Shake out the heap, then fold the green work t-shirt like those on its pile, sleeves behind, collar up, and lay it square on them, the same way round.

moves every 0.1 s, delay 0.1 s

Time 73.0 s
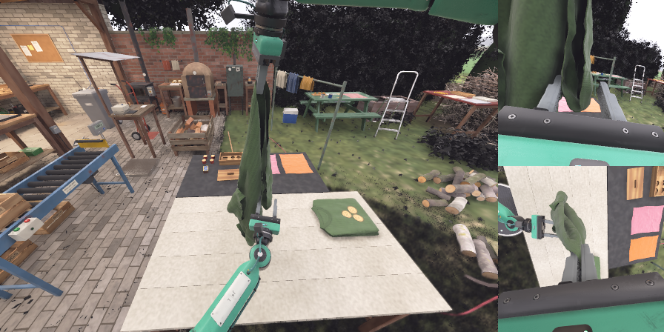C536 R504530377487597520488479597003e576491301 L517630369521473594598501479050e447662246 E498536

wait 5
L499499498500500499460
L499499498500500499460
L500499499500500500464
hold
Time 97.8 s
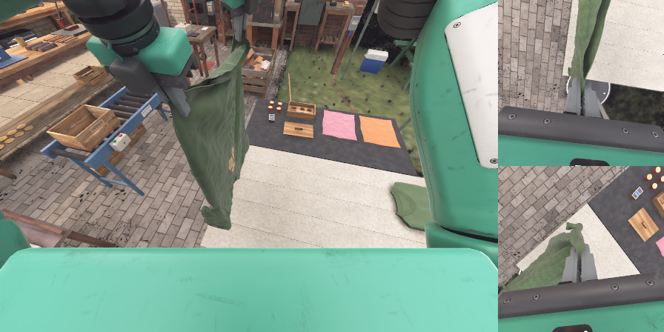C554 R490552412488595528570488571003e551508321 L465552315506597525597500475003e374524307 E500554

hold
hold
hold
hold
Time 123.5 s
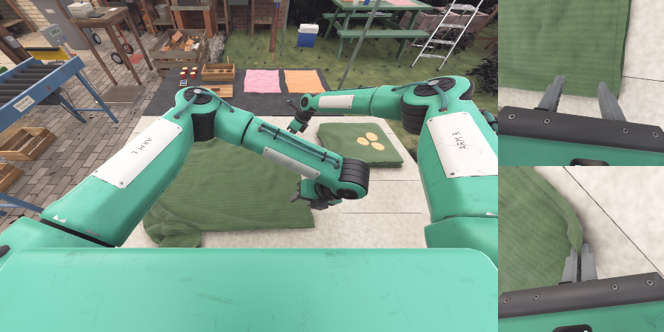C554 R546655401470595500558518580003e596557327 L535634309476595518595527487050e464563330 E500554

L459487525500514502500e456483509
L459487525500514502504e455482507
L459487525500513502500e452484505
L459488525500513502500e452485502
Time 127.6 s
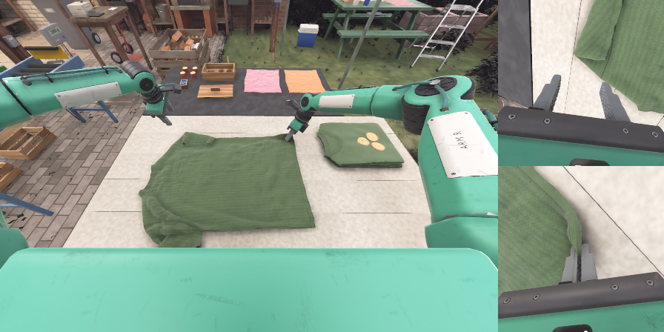C554 R546655401470596500558517580003e597557327 L412617396500594533499533406058e361548303 E500554

L509529515489505501500
L510531516488505501500e535517531
L509531514488504501497e539518532
L508531512489504501500e539521528
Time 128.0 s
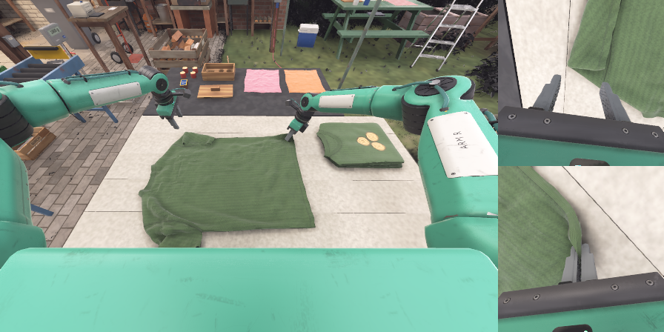C554 R546655401470596500558518580003e597557327 L416630402501599517493517402058e372554313 E500554

L507532511490504501500e539523523
L505529509
L504526506
L501520503
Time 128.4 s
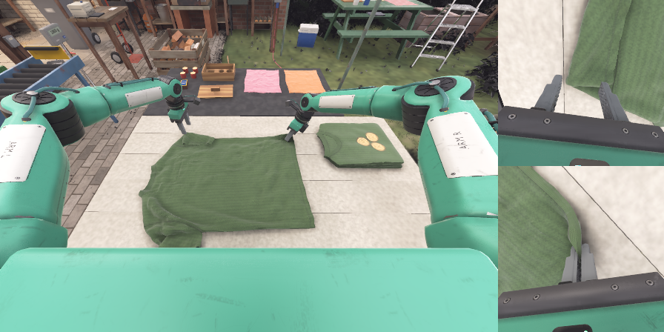C554 R546656401470596500558518580003e597557327 L418644408500600503487503401055e386563322 E500554

L501513502500500500500
L500506501
hold
hold
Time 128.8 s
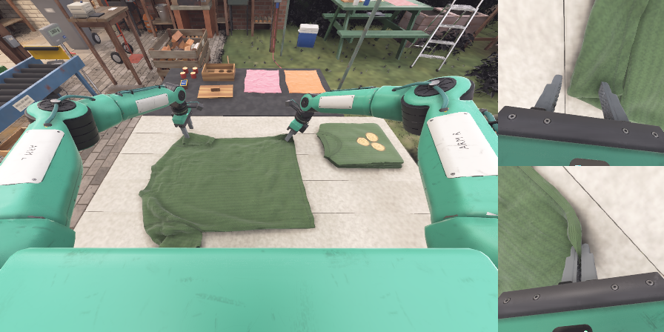C554 R546656401470596500558517580003e597557327 L419651410500600503487503401055e390567324 E500554

hold
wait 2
L501500499
L501502499
L500504499
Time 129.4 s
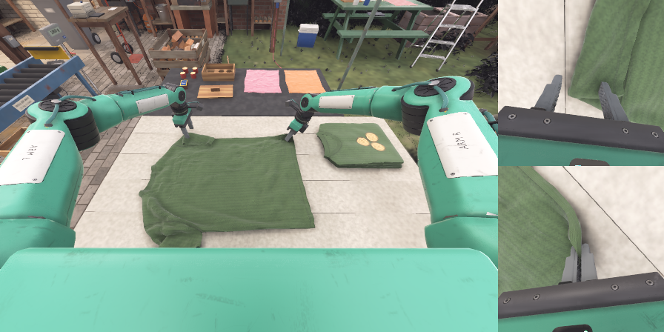C554 R546656401470596500558518580003e597557327 L419651410500600503487503401055e390567324 E500554

L500505499
L500504499
L500504498
L500504498
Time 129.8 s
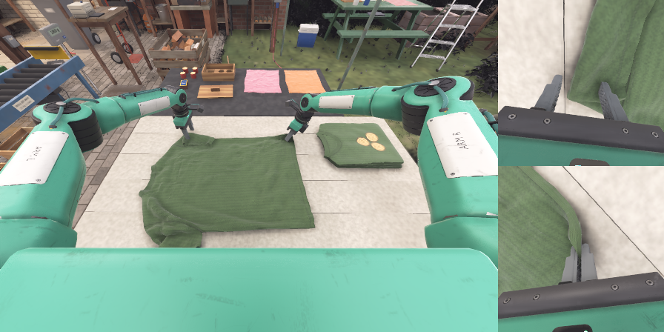C554 R546656401470596500558518580003e597557327 L419654410500600503487503401055e391569324 E500554

L500505499
L500505499
L501505499
L501504499
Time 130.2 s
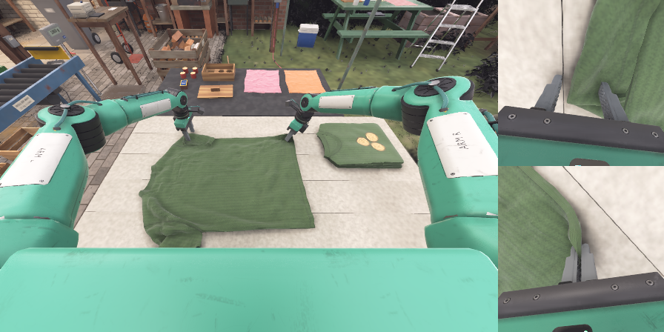C554 R546656401470596500558518580003e597557327 L419657410500600503487503401055e391571324 E500554

L500504498
R500499499 L500499499
hold
hold
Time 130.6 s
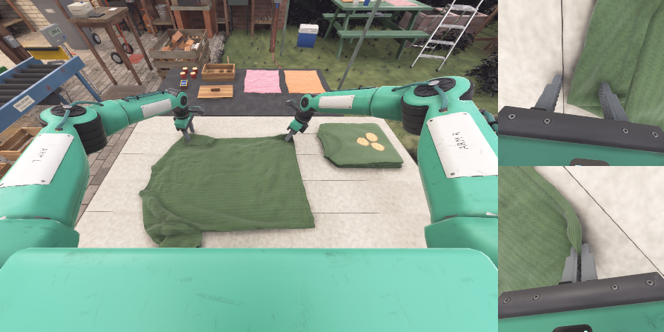C554 R546656401470596500558518580003e597557327 L419657410500600503487503401055e392571325 E500554

L500499498
hold
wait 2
L500500499
L500501499
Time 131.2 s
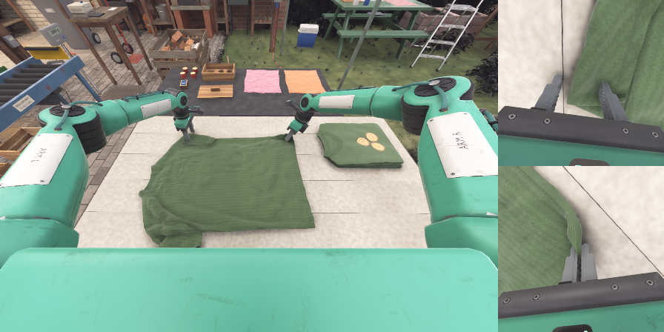C554 R546656401470596500558518580003e597557327 L419657410500600503487503401055e392571324 E500554

hold
L500501498501500500494
hold
L500501499
L500502500500500500500
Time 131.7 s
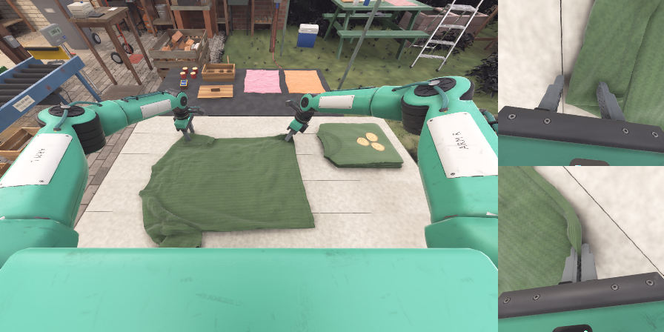C554 R546655401470596500558518580003e597557327 L419657410500600503487503401049e391571324 E500554

L500502499500500500493
hold
L500501499
hold
L500501499501500500490
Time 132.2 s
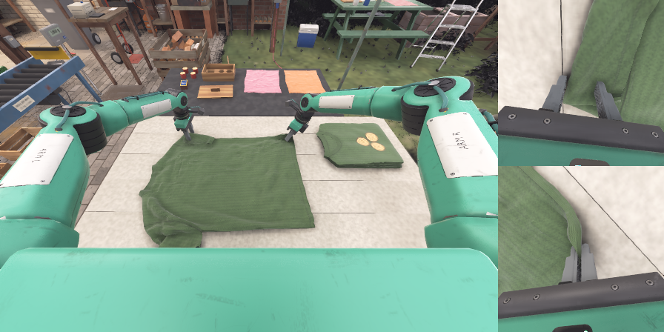C554 R546656401470596500558518580003e597557327 L419657410500600503487503401042e392571325 E500554

L500502499501500500490
hold
L500501500
L500501500500500500494
hold
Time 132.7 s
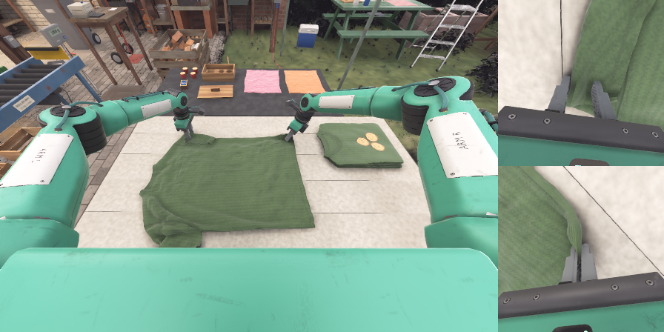C554 R546655401470596500558517580003e597557327 L419657410500600503487503401032e392571325 E500554

L501502499
L501502499501500500500
L500501499501500500492
hold
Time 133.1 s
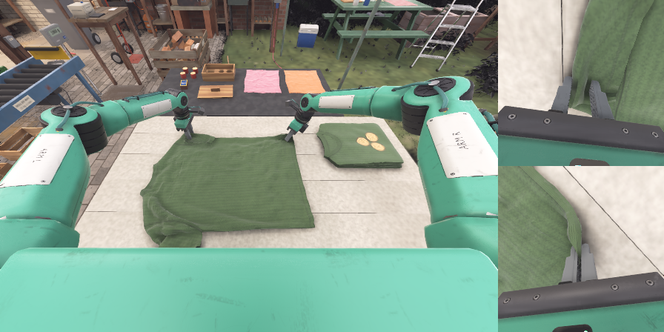C554 R546655401470596500558518580003e597557327 L419657410500600503488503401027e392572325 E500554

L500502499
hold
L500502499501500500493
hold
L500501499
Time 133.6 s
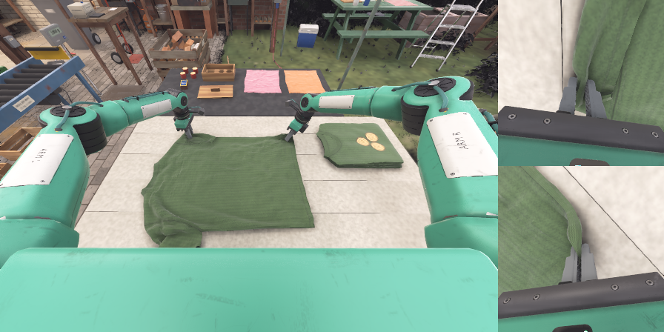C554 R546655401470596500558518580003e597557327 L419657410500600503488503401014e392572325 E500554

L500501499500500500500
L500502499500500500493
L500502499500500500493
hold
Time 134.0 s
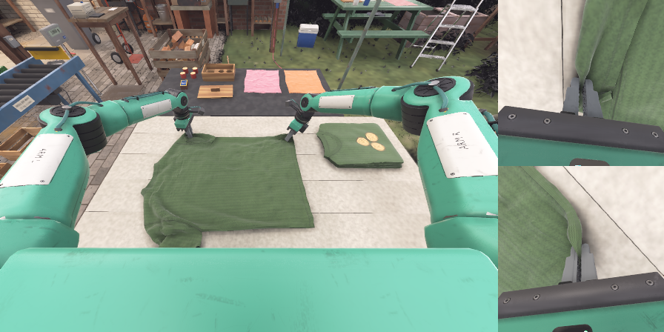C554 R546656401470596500558518580003e597557327 L419657410500600503488503401007e392571325 E500554

hold
L500501499
hold
L500502499
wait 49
R500497498502499500500 L499496497501500500500
R500493498503497500500e506502498 L499489496503500500500
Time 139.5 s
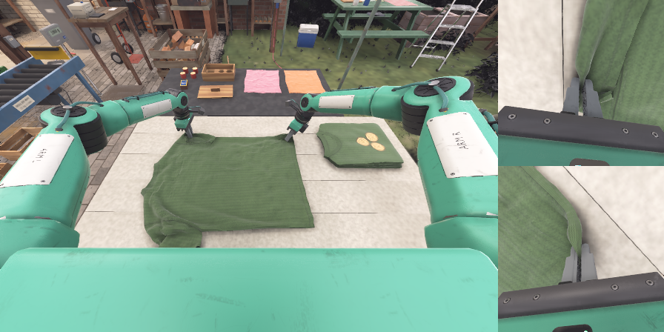C554 R546655401470596500558518580003e597557327 L419657410500600503488503401007e392572325 E500554

R500489497505496499500e509501496 L499480494504500500490
R500488495506495499500 L500474492505500500500
R501487494507494499500 L500473490505499500500
R501488493507494499500 L500475487505499499500
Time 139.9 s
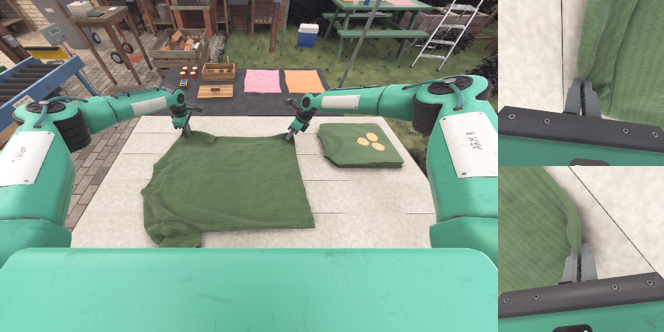C554 R546652400471596505553511584003e602555325 L419650408500600509488508401004e384566321 E500554

R501489492506495500500 L500476485505500499500
R500490492506495500500 L500477484505500500500e482484488
R501491491507495499500 L500479482504499500500
R501492489506495499500 L500482479504499500500
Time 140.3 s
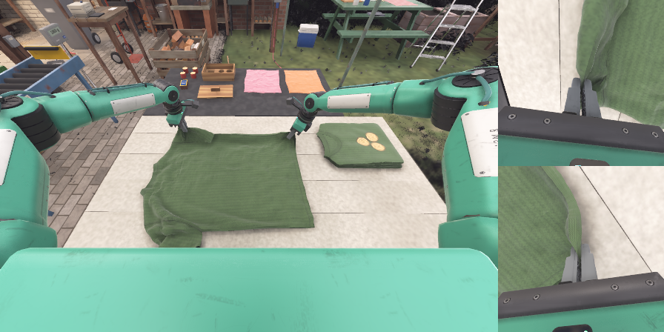C554 R546647397471595513546502589003e607550322 L419640402501599516489516402004e375559315 E500554

R501492488506495499500 L500484477504500500500
R501493488506495499500e511498493 L500485477504500500500
R501494488506494499500e511500493 L500487477504500500500
R501495488506495500500e511501493 L501489476504500500500
